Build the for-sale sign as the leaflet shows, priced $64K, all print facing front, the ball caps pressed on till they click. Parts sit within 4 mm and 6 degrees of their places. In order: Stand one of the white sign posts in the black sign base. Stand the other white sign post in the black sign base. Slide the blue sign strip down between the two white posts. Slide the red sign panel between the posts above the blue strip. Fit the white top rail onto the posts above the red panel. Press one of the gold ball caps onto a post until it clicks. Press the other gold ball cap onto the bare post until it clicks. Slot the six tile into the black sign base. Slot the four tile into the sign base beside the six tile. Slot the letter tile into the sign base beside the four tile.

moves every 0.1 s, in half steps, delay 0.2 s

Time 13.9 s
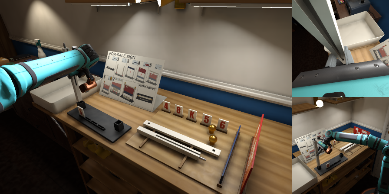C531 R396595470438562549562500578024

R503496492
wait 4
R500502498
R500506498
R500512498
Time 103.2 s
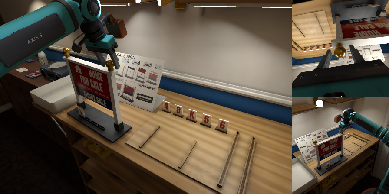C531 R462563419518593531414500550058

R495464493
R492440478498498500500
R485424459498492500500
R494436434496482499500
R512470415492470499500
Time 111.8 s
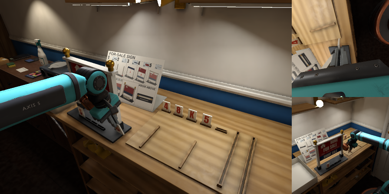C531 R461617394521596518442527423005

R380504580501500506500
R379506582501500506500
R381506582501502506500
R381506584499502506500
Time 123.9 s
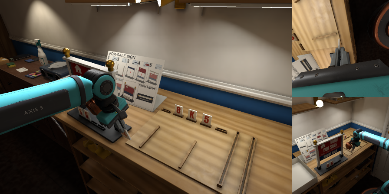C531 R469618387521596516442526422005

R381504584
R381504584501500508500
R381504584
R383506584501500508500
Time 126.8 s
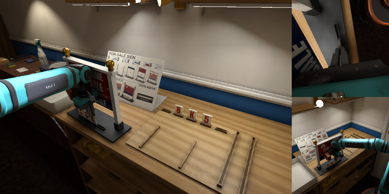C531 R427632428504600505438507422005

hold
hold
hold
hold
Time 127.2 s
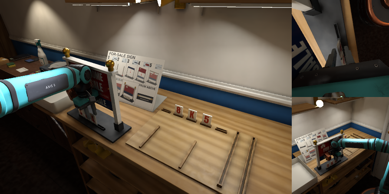C531 R427632429504600505438507422030

R499484496502500498500
R497462493505500495500
R489442472510500492500
R476436441515500486500
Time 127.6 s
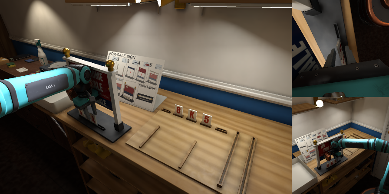C531 R427632428504600505438507422030

R494446413517500487500
R531466400515498486500
R573484400508498489500
R597494404504498491500
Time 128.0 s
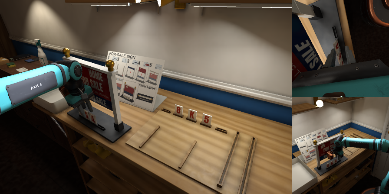C531 R424622421511599512439516423030

R607496406503500492500
R608496408503500492500
R612498411501500492500
R615498415501498492500
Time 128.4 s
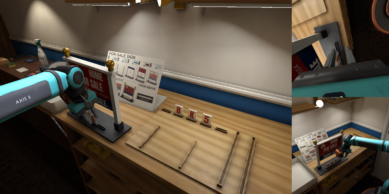C531 R438620405516597517441523423030

R621496427501498492500
R628494436
R633494449499500496500
R637494464496500497500
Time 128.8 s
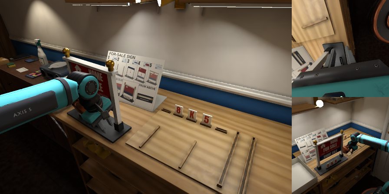C531 R457620390519596519442527423030

R639492483
R638490501494498499500
R636490521493498503500
R633490539493498505500
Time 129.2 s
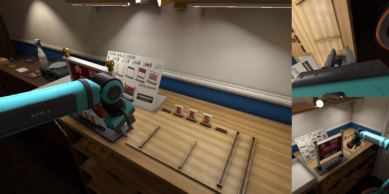C531 R480619384520596518443527422030

R628490554493498507500
R620488565493500507500
R612488577493500507500
R605488584490500508500
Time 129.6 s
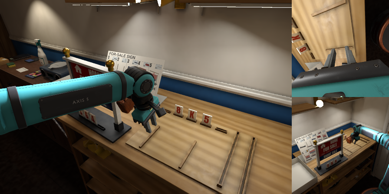C531 R503618389517597515443522421030

R599488589490498508500
R597486593490498508500
R596486595492498509500
R596486595492500511500
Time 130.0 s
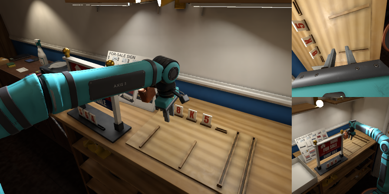C531 R522616403512599510443515419030

R597490593492500511500
R595494593492500511500
R586516583492498509500
R571544570495498507500
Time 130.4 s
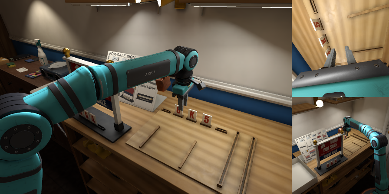C531 R538614419505600505443507418030

R548562547
R526562527498500502500
R508544510
R500524502
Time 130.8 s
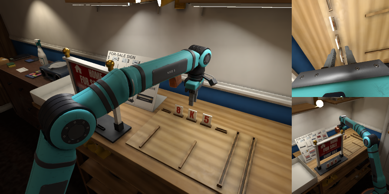C531 R552620432500600501443501418030

R498508500
hold
hold
hold
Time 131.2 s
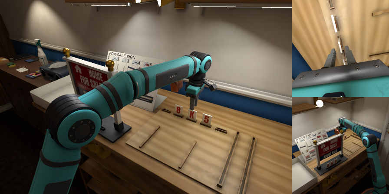C531 R553626433500600500443500418030

hold
hold
R496496501
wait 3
R498500500500500500494
R498512500
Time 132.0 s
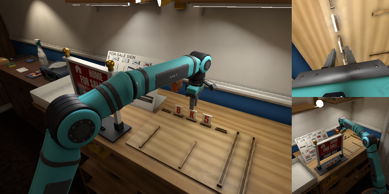C531 R553626433500600500443500418030

R498526500
R498534500
R496534499
R496522499
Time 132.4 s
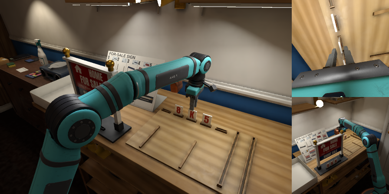C531 R553628433500600500443500418024

R498510500
hold
hold
hold
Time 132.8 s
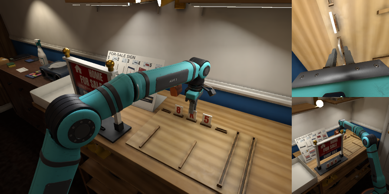C531 R553633433500600500443500418024

R496496499500500500476
hold
hold
R498498500
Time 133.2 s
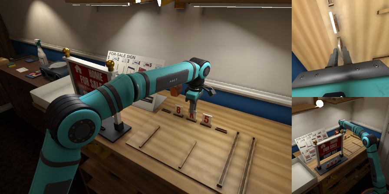C531 R553633433500600500443500418007

R498494498
R498476498
R495452495
R481432482502500498500
R462426465503500496500
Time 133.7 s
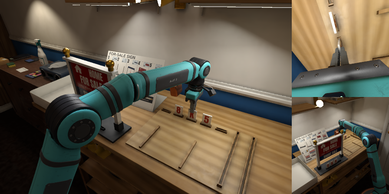C531 R553632433500600500443500418005

R436442439505502493500
R415464421508502491500
R402482411508502489500
R399488406508500491500
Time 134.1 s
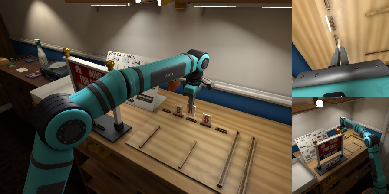C531 R548622428502600501443502418005

R399490406508500491500
R400490404508500491500
R399490406508502491500
R397490406508502491500
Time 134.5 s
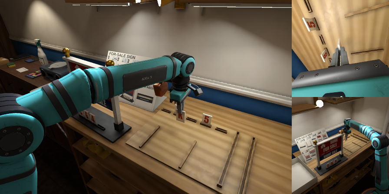C531 R532619413508600506443510419005

R394490411506502491500
R391490417506502491500
R383490426506502491500
R377492437507502493500
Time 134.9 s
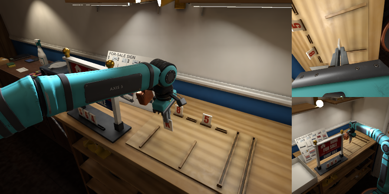C531 R515618397513599511443517420005

R371494452507500495500
R366496465507502497500
R364498485505502497500
R363500503504502499500
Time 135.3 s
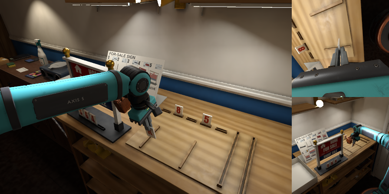C531 R494617386518597515443523421005

R364502522
R367504539504500503500
R372506554503502505500
R378506567503502507500
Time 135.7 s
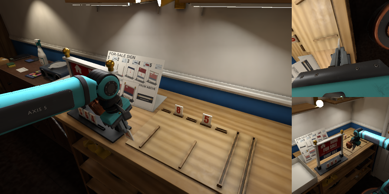C531 R471617385520596517442526422005

R382508578501502508500
R387508585501500508500
R394510590499500508500
R406514591498500510500
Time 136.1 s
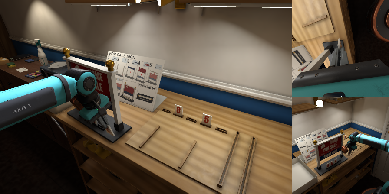C531 R450619395518597517441525423005

R437522588494500511500
R471530580490502512500
R500532565488500512500
R514528545490500510500
